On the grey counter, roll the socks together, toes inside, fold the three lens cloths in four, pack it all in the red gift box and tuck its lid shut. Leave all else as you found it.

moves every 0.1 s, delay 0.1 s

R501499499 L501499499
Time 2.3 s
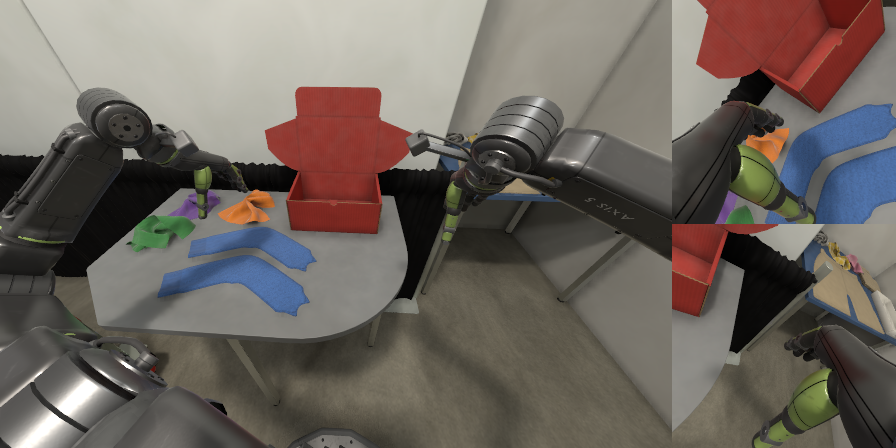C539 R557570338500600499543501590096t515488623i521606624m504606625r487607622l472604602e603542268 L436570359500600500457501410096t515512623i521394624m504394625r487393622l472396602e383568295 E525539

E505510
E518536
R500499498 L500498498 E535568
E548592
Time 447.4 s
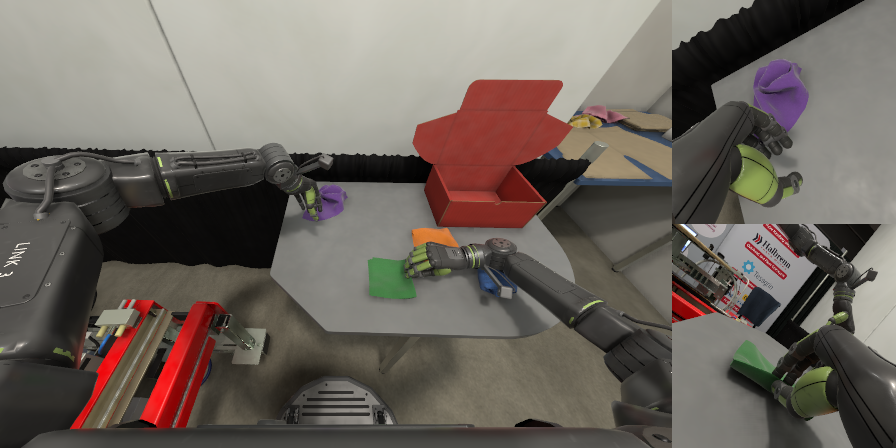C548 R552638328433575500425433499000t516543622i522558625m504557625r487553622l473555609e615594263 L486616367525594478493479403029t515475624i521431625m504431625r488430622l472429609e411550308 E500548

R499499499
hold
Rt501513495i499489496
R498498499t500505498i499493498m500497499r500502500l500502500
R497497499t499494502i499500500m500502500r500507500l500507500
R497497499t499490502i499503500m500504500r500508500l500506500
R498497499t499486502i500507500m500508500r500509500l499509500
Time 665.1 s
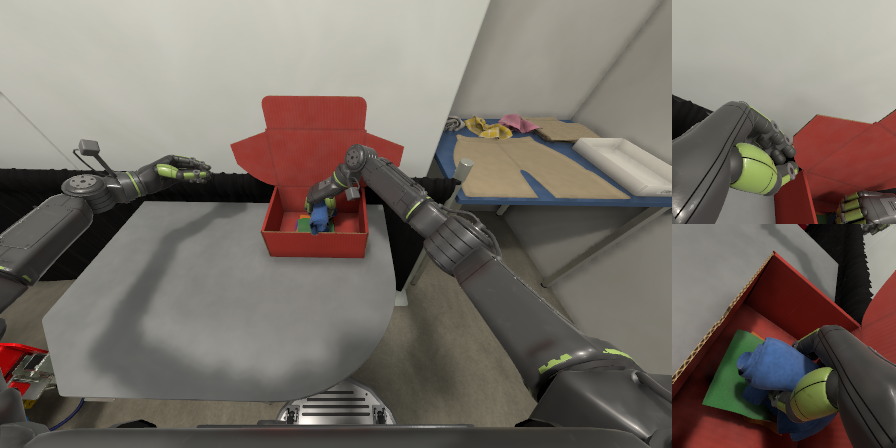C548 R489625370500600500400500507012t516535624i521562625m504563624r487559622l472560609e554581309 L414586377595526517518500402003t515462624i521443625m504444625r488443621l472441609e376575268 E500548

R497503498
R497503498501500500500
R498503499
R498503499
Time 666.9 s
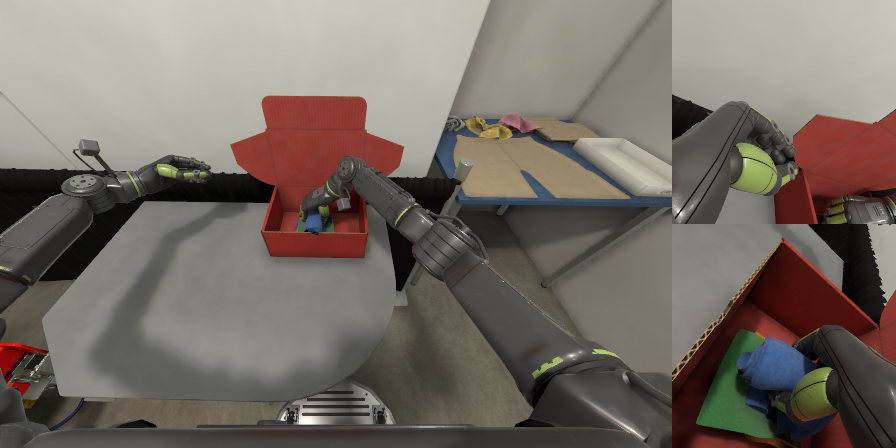C548 R485633370500600500400500507012t516535624i521562625m504563624r487559622l472560609e549583308 L414586377595526517518500402003t515462624i521443625m504444625r488443621l472441609e376575268 E500548

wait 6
R501499499
R501500499t499504499i500497499m500501500r500502500l500503500
R500501499t499496500i500502500m500503501r500507500l500507500
Rt499490501i500506500m500505501r500509499l500509500
R501499498t499487500i500509500m500508500r501510499l500510500
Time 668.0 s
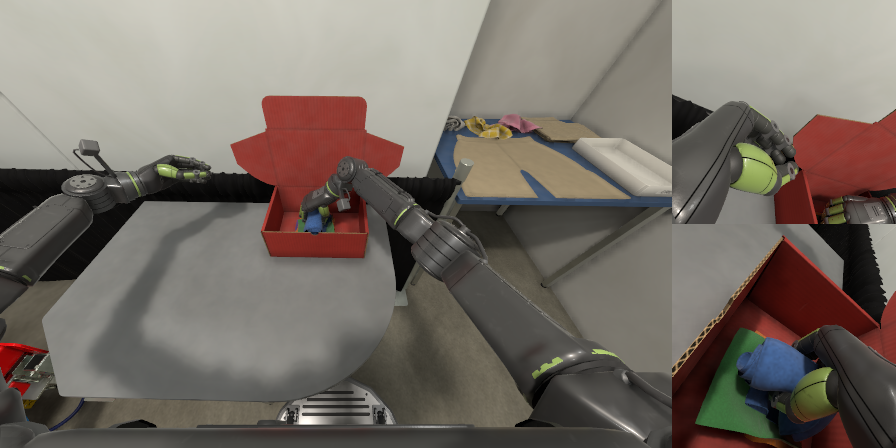C548 R485633370500600501400500507019t516531624i521565625m504566625r487565622l472566609e548583308 L414586377595526517518499402003t515462624i521443625m504444625r488443621l472441609e376575268 E500548

Rt499488500i500509500r501508499l500508500
Ri500505500m500504500
Rt500498500i500501500r500502500
Rt500502500
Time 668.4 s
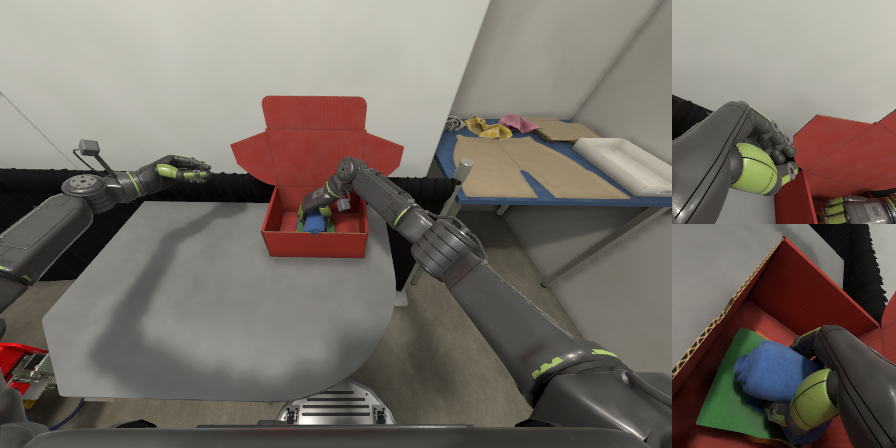C548 R485633370500600500400500507038t515520624i521573625m504572625r488572621l472573609e549583308 L414586377595526517518500402003t515462624i521443625m504444625r488443621l472441609e376575268 E500548

Rt500499500i500502500m500503500r500503500l500504500
hold
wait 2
Rt500496500i500504500m500504500r500504500l500504500
hold
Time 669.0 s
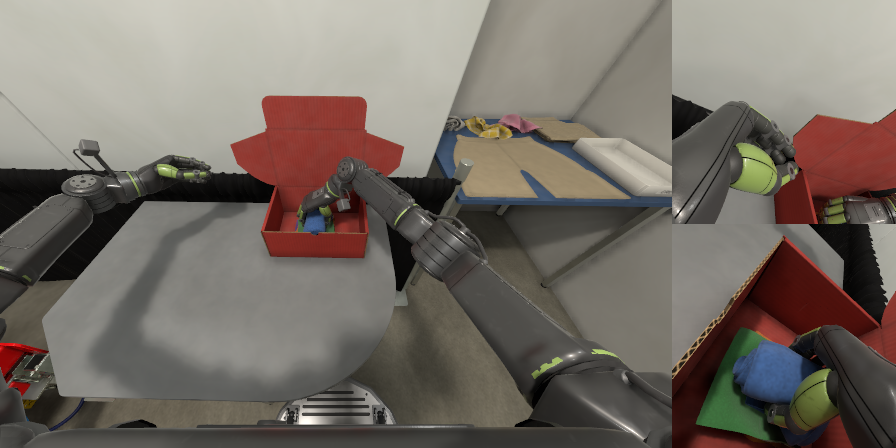C548 R485633370500600500400500507041t515519624i521575625m504575625r488575621l472577609e549583308 L414586377595526517518499402003t515462624i521443625m504444625r488443621l472441609e376575268 E500548

R501498499t500494500i500505500m500505500r500505500l500505500
Rt501495500i500504500m500504500r500505500l500504500
R501497498t501495500i500505500m500505500r500505500l500505500
R501497498t500495500i500505500m500505500r500505500l500505500
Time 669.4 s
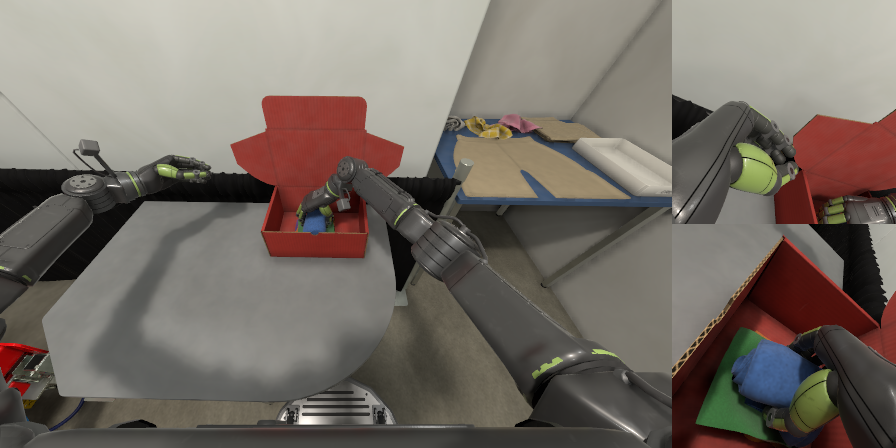C548 R485633370500600500400500507052t515514624i521580625m504580625r488580621l472583609e549583308 L414586377595526517518500402003t515462624i521443625m504444625r488443621l472441609e376575268 E500548

Rt500495500i500505500m500505500r500504500
R501498499t500494500i500506500m500506500r500506500l501503500
R501497499l500504499
R501496499t500494500i500506500m500506500r500507500l500506498
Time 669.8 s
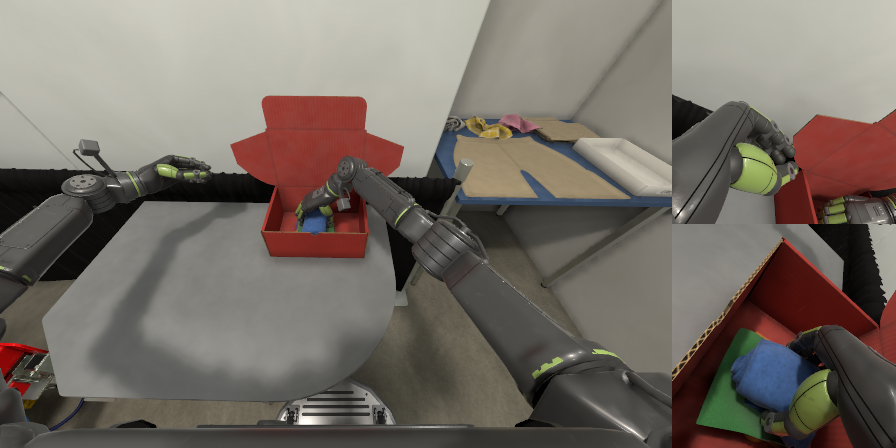C548 R485633370500600500400500507064t515508624i521586625m504586625r488586621l472588609e549583308 L414586377595526517518500402003t515462624i521443625m504444625r488443621l472441609e376575268 E500548

R501496499t500495500
R501496499t500493500i500507500m500507500r500507500l500507497
R501495498i500504500m500504500r500504500l500505498
R501493498t500494500i500506500m500506500r500505500l500506497
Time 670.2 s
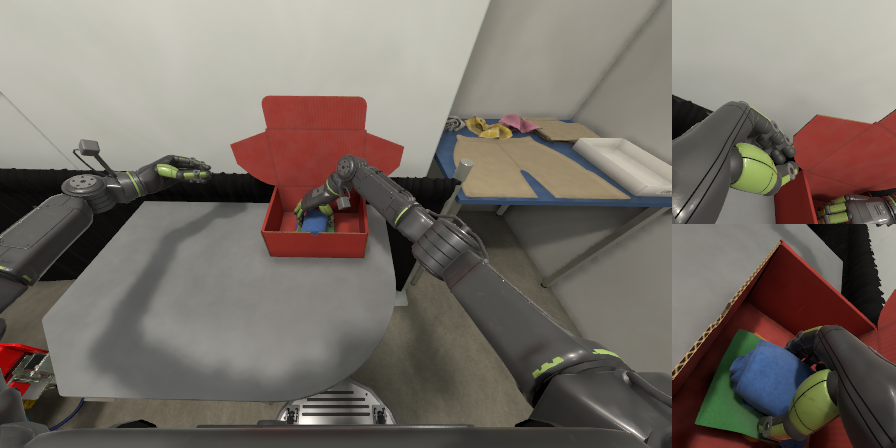C548 R485632370500600500400500507076t515501624i521593625m504592625r488593621l473593608e549583308 L414586377595526517518500402003t515462624i521443625m504444625r488443621l472441609e376575268 E500548

R501492499t500495500i500504500m500505500r500504500l499505498
R502490499m500504500
R501488499
R501485499l500502499e501490504
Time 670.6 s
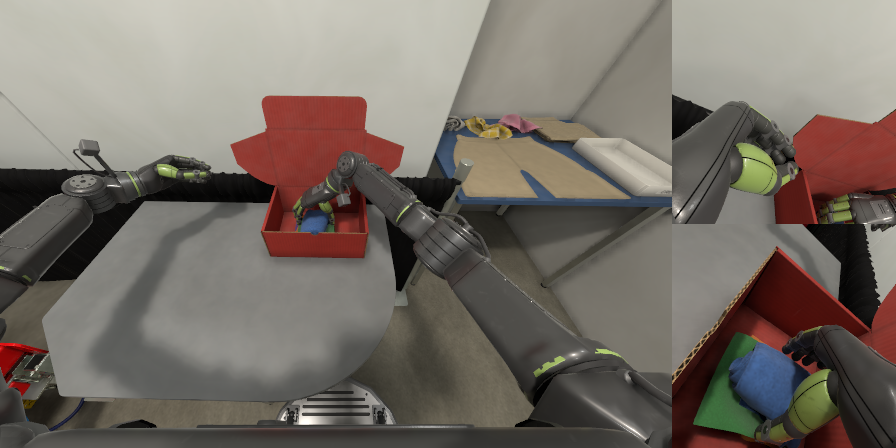C548 R485629370500600500400500507090t515494624i522599625m504599625r488599621l472598606e550582309 L414586377595526517518500402003t515462624i521443625m504444625r488443621l472441609e376575268 E500548

R501481498
R501478499
R501476498
R502475498
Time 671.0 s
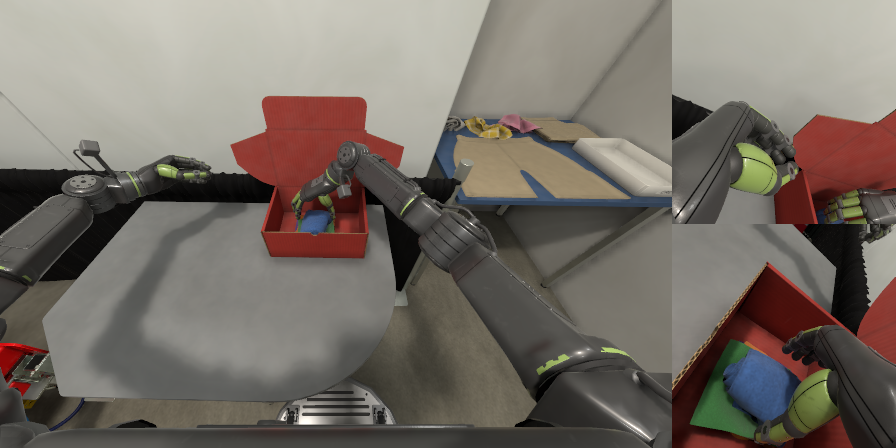C548 R485622370500600501400500507090t515494624i522599625m504599625r488599621l472600605e551578310 L414586377595526517518500402003t515462624i521443625m504444625r488443621l472441609e376575268 E500548

R503474498
R504475498
R505475497
R505476497
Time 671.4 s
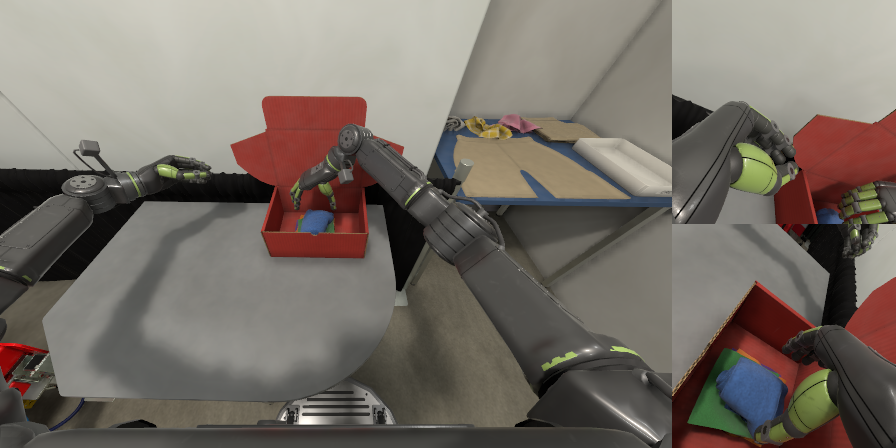C548 R486611370500600501400500507090t515494624i522599625m504599625r488599621l472600605e553574311 L414586377595526517518499402003t515462624i521443625m504444625r488443621l472441609e376575268 E500548

R505478498
R505481498
R505485498
R503491498
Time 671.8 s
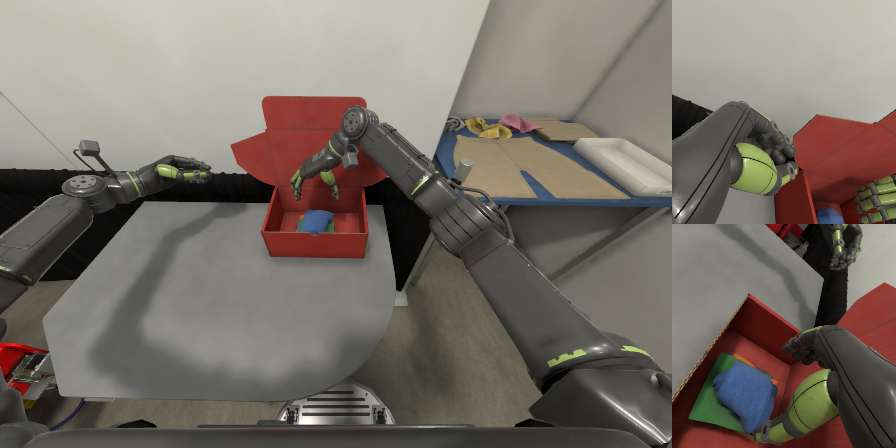C548 R487602369500600501400500507090t515494624i522599625m504599625r488599621l472600605e555571312 L414586377595526517518500402003t515462624i521443625m504444625r488443621l472441609e376575268 E500548

hold
hold
hold
R505494498498502502500t500502500i499499500r500499500l500499500
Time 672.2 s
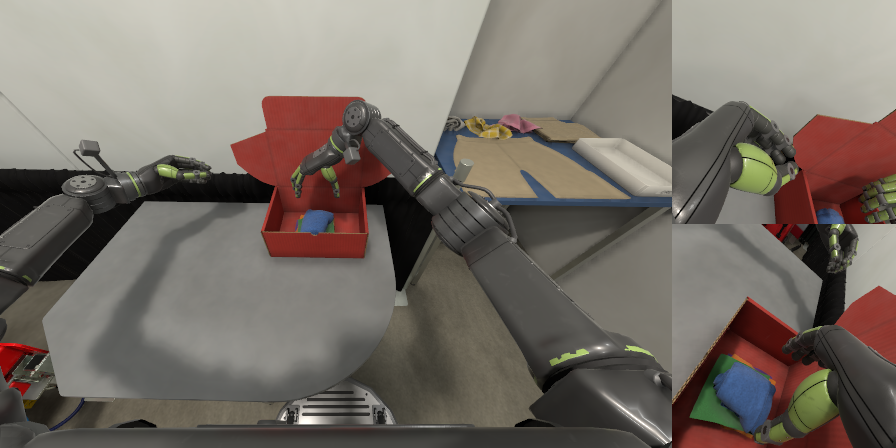C548 R488600369500600500400500507090t515494624i522599625m504599625r488599621l472600605e555570312 L414586377595526517518499402003t515462624i521443625m504444625r488443621l472441609e376575268 E500548

R509488497496505504500r500497500l500498501
R512484496494507506500t500506501i500497500m500499500
R514481495493509508500t500504500i500496500m500496500r500496500l500499501
R516480496492510509500m500495500
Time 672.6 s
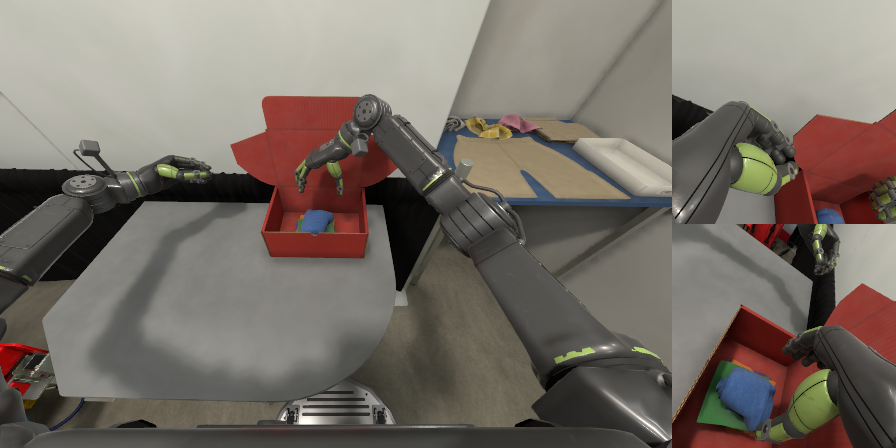C548 R491595368493600494401494515085t515498625i521597625m504599625r488597621l472597606e559570312 L414586377595526517518500402003t515462624i521443625m504444625r488443621l472441609e376575268 E500548

R516480497492510509500t500502500i500499500m500499500r500496500l500497501
R515481497492510509500t500508501i500496501m500498500e518501498
R515481497491510509500t500502500i500499500m500499500r500496500l500497501
R516481498492510509500t500506500i500497500m500498500l500498501
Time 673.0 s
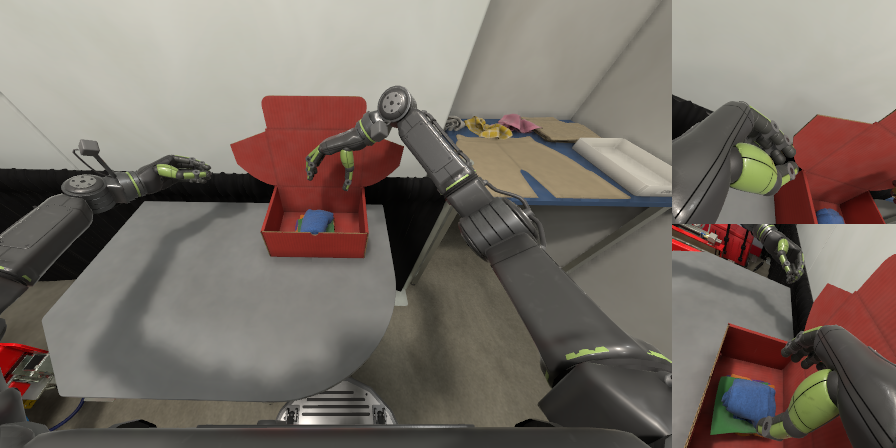C548 R497585366476596483407482533075t515504625i521592626m504595625r488592621l472594607e569572310 L413586377595526517518499402003t515462624i521443625m504444625r488443621l472441609e376575268 E500548

R516481498492510509500t500501499i500498499m500495500r500497500l500497501
R516483499492510508500i500497500l500498501
R516484500491510508500t500501500i500496500m500495500r500497500l500497501
R517484500492510509500i500499500m500500499
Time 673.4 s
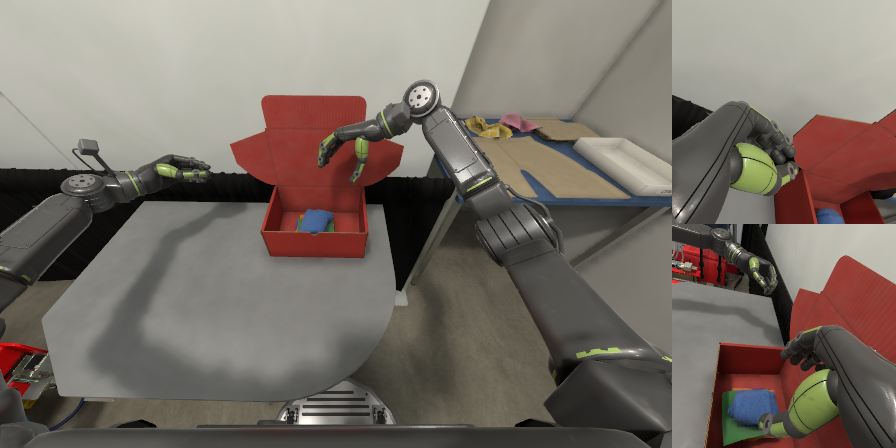C548 R502579366463590478415477547070t515505624i521590625m504591625r488590621l472591608e574573309 L413586377595526517518500402003t515462624i521443625m504444625r488443621l472441609e376575268 E500548

R518485501492510509500t500506500i500497500m500499500r500497500l500497501
R518486501492510509500t500502500i500497500m500496500
R518486501492510509500t500503500i500498500m500498500r500497500l500497500
R519486502492510509500i500497500m500496500
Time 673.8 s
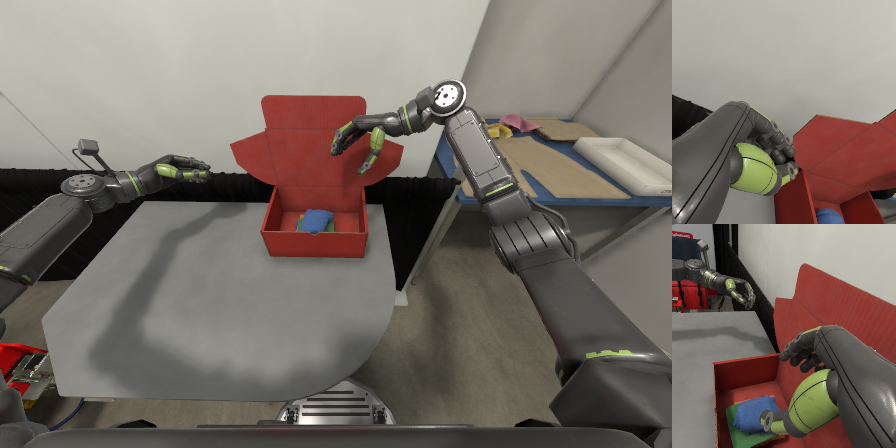C548 R510572367446580474429472564063t515509624i521586625m504587625r488586621l472587610e582576305 L413586377595526517518500402003t515462624i521443625m504444625r488443621l472441609e376575268 E500548

R518486503492510509500t500503500i500499500m500499500r500497500l500497500
R517486503492510509500t500508500i500496500l500499500
R517487503491510509500t500503500i500496500m500495500r500497500l500498500
R516488503492510509500
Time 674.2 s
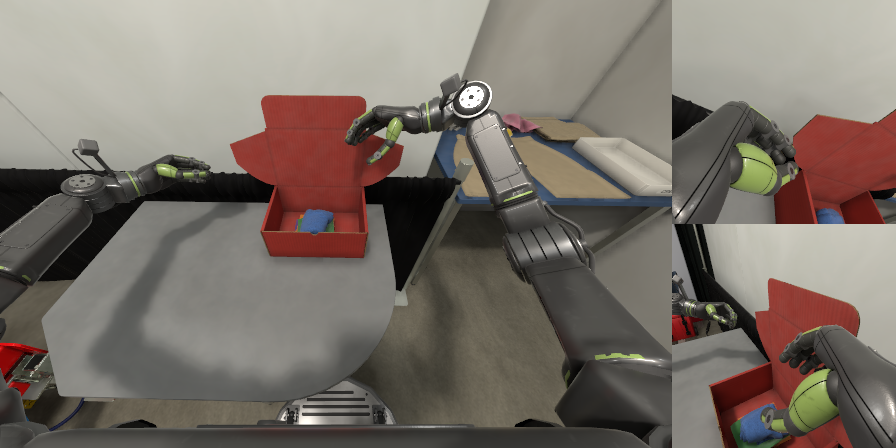C548 R516566369432568474443473577055t515514625i521583625m504585625r488583621l473585609e587578303 L413586377595526517518499402003t515462624i521443625m504444625r488443621l472441609e376575268 E500548

R515488504492510509500t499500500i500497500m500495500r500497500l500497500
R514488504492510508500t500501500i500499500m500501500
R513487504492510508500t500507500i500497500m500500499r500498500l500498500
R511487505492511509500t500501500i500499500m500499500
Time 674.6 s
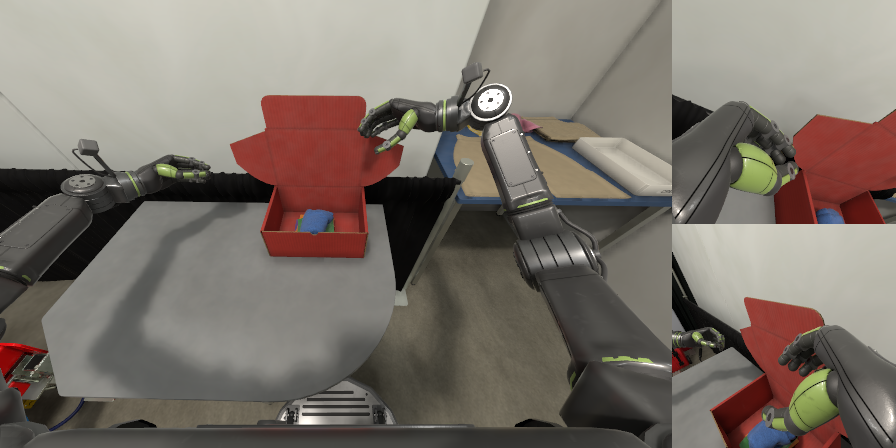C548 R522560371420556478459476588051t515515625i521580625m504582625r488580621l472582609e591580300 L413586377595526517518499402003t515462624i521443625m504444625r488443621l472441609e376575268 E500548

R510488505492510509500t500505499i500496500m500496500r500498500l500499500
R510487507491510509500t500500499i500499500m500500501l500499500
R510486509491511509500t500506499i500497499m500499500r500498500l500499500
R508487511492511510500t500498500i500499500m500498500l500499500
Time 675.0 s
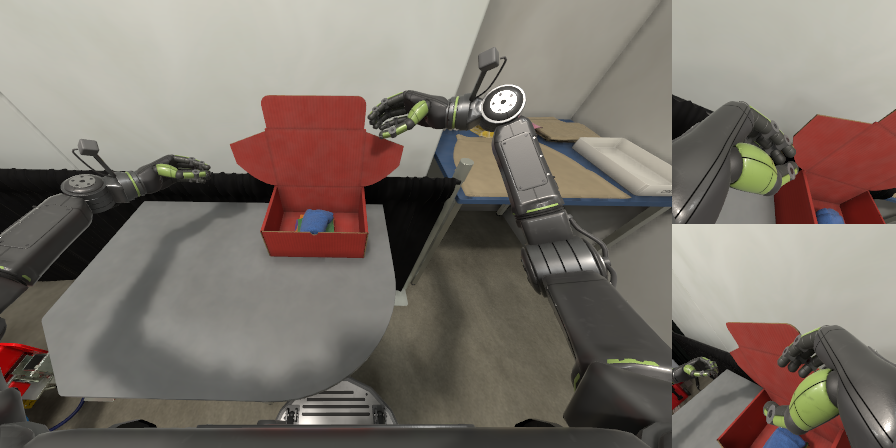C548 R525555374412544484474483595045t515519624i521577626m504580625r488579621l472581609e592581298 L413586377595526517518500402003t515462624i521443625m504444625r488443621l472441609e376575268 E500548

R508489512492511509500t500498501m500499500r500498500l500498500
R506491514492510508500t500502500i500498500m500499500
R504493517493509508500t500499500i501500500m500498500l500499500
R498497522494508508500t500499500e492496506
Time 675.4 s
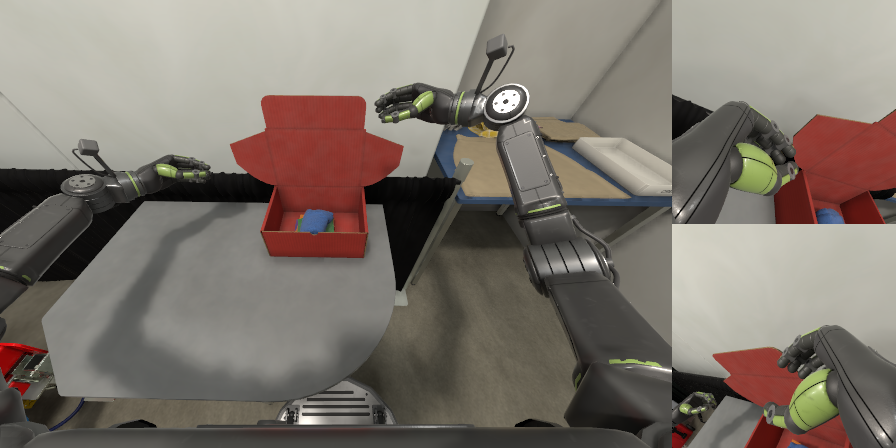C548 R527550382404529495493493600042t515520624i521575625m504579625r488577621l472579609e592581298 L413586377595526517518500402003t515462624i521443625m504444625r488443621l472441609e375575268 E500548

R494500526494507506500i500501500
R493501523496506504500
R493502518498504503500
R496501509499502502500
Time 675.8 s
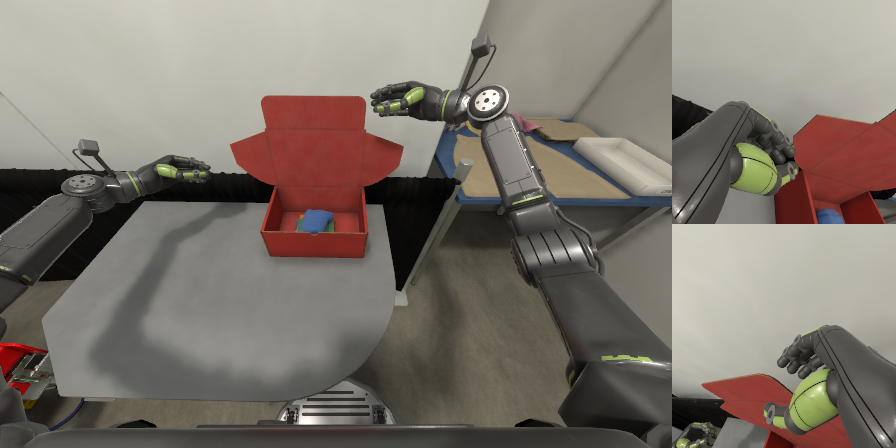C548 R525550391402522501501499600044t515517624i521576625m504577625r488577621l472579609e589579301 L413586377595526517518499402003t515462624i521443625m504444625r488443621l472441609e376575268 E500548

hold
hold
hold
R498500499t500501500r500499500l500499500
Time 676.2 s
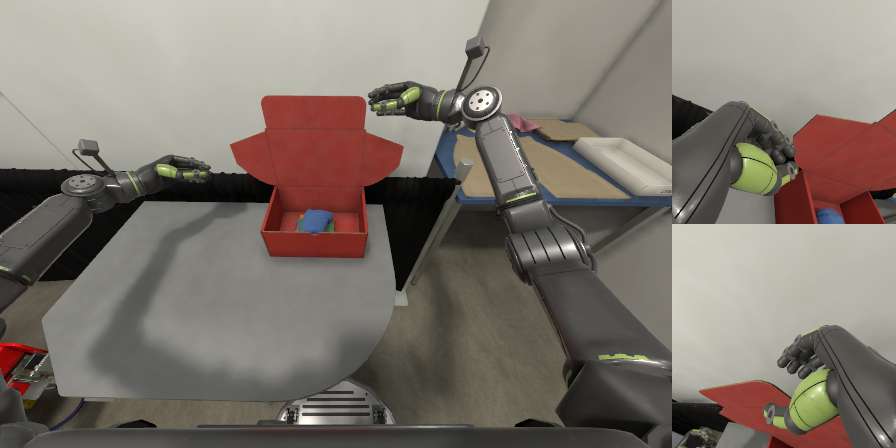C548 R524551393402521502502500600044t515517624i521576625m504577625r488577621l472579609e586579303 L413586377595526517518500402003t515462624i521443625m504444625r488443621l472441609e376575268 E500548

R495501500t500505500i500498500m500499500r500497500l500497500
R491501500t500503500i500497500m500497500
R489501499t500504500i500498500m500499500r499496500l500496500
R489501499i500496500m500496500
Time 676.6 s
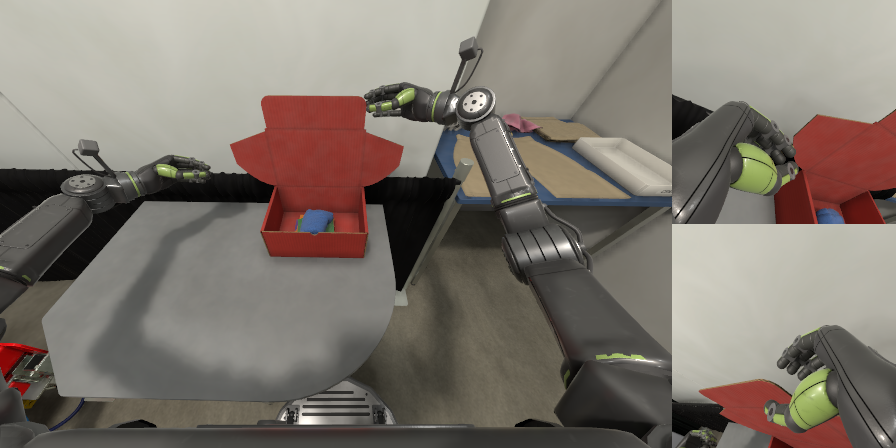C548 R521551394402521502502500600039t515521624i521574625m504575625r488574621l472576609e585579303 L413586377595526517518499402003t515462624i521443625m504444625r488443621l472441609e376575268 E500548

R489502499500501500500t500503500i500499500m500499500r500496500l500496500
R489502499t500507499i500497500m500498500r500497500l500497500
R489502498t500504500i500496500m500495500r500495500l500495500
R491501499t500503500
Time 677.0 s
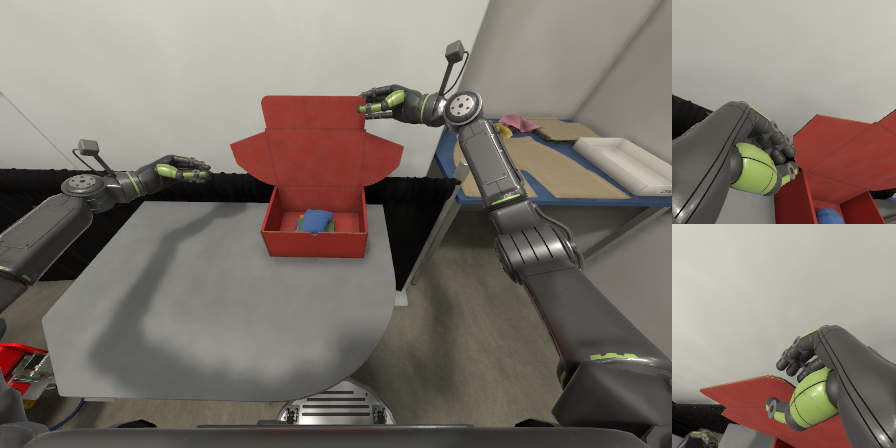C548 R516553394402521503503500600032t515525624i521572625m504573625r487570621l472572609e583580304 L413586377595526517518500402003t515462624i521443625m504444625r488443621l472441609e376575268 E500548

R494500499i500496500m500495500
Ri500499500m499500500
Rt500505499i500497500m500499500
Rt500501500i500499500
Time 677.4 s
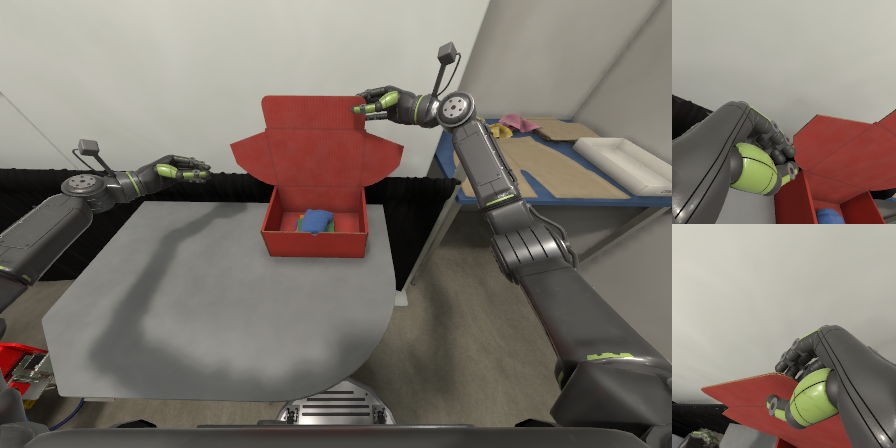C548 R513553394402521503503500600026t515527624i521567625m504569625r487567621l472569609e582580304 L413586377595526517518500402003t515462624i521443625m504444625r488443621l472441609e376575268 E500548

Rt500505499i500497500m500498500
Rt500500501i500499500m500499500r500497500l500497500
Rt500501500i500497500m500496500
Rt500501500i500499500m500499500
Rt500501500i500498500m500497500
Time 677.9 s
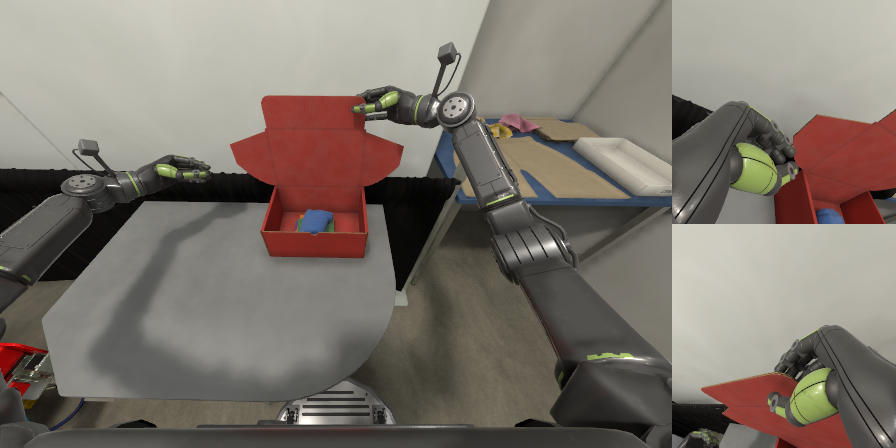C548 R513553394402521503503500600021t515530624i521565625m504567625r487565621l472567609e582580304 L413586377595526517518500402003t515462624i521443625m504444625r488443621l472441609e376575268 E500548

Rt500503500m500500499r500497500l500497500
Ri500497500m500496500
Ri500498500m500499500
Ri500498500m500497500
Rt500503500m500501500
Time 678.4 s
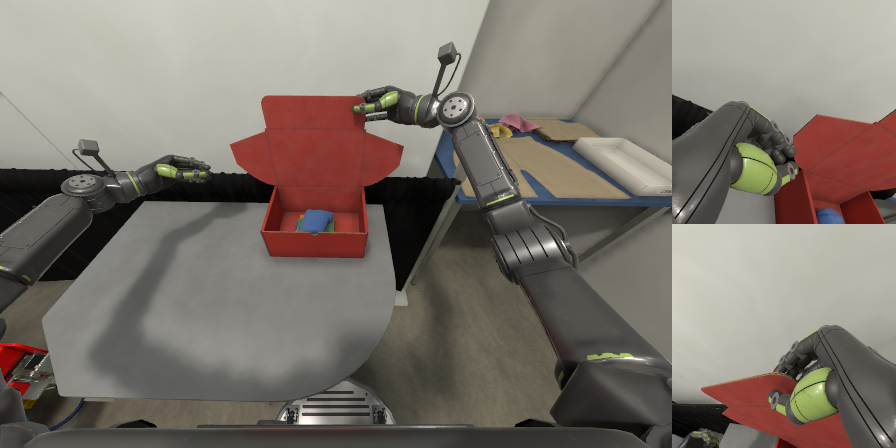C548 R513553394402521503503500600015t515533624i521562625m504563625r487561621l472563609e582580304 L413586377595526517518499402003t515462624i521443625m504444625r488443621l472441609e376575268 E500548

Rt500499500i500501500
Rt500503499i500498499m500499500r500498500l500498500
Rt499501500i500498500m500496500
Rt500503500m500499500
Rt500506499i500498500
Rt500498500i500501500m500501500
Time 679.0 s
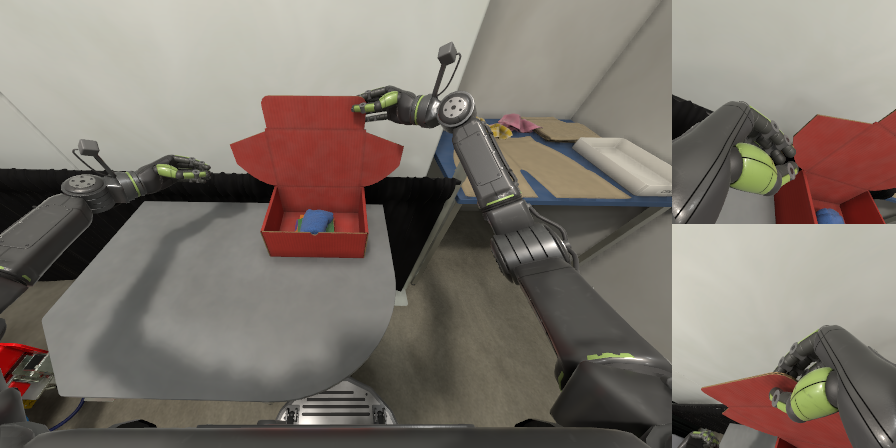C548 R513553394402521503503500600009t515537624i521559625m504562625r487559621l472561609e582580304 L413586377595526517518500402003t515462624i521443625m504444625r488443621l472441609e376575268 E500548

Rt500501500i500499500m500498500
Rt500498501i500499500m500496500r500499500l500498500
Rt500501500i500499500m501500500
Rt501506498i500497499m500499499
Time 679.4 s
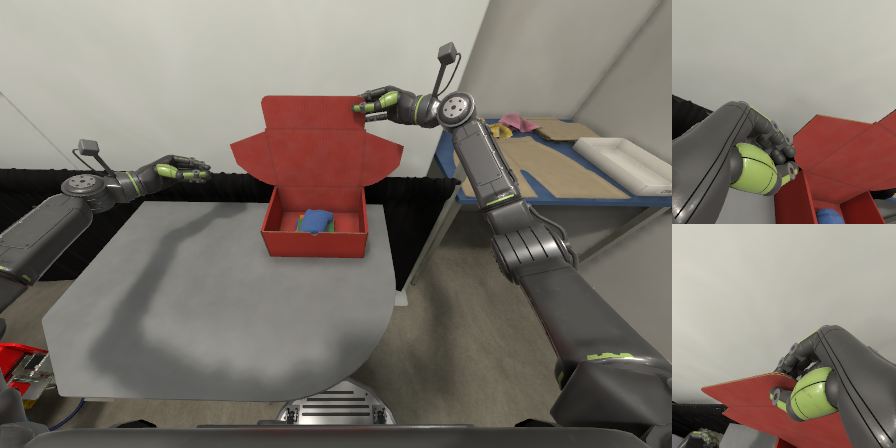C548 R513553394402521503503500600008t515536624i521558625m504559625r487559621l472560609e582580304 L413586377595526517518500402003t515462624i521443625m504444625r488443621l472441609e376575268 E500548

Rt500501500i501500500m500499500
Rt500504499i500498500
Rt500504499i500498499m500498500
Rr500499500
Rt500504499i500497499m500498499r500495500l501496500
hold
